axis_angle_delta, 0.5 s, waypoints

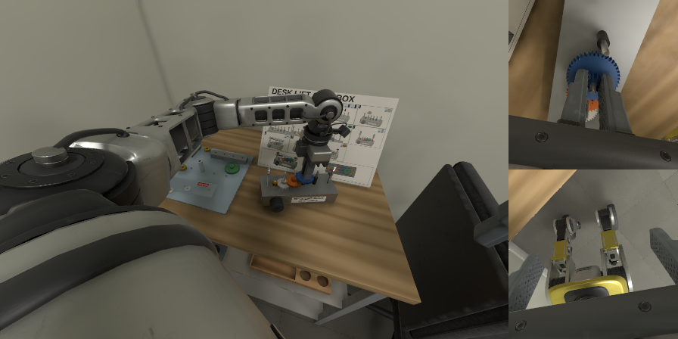R 300 -100 324, 0 0 -100, 0 -100 0, 110. L 478 212 101, 0 0 -100, -65 -76 0, 13. Base. Head 45 43. Camera 99 59 466, 52 52 -68, 71 -71 0

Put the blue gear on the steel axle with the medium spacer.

left position: 0.0 0.0 -0.8; gripper: 0.0
base: 0.0 0.0 0.0
head: -0.1 0.0
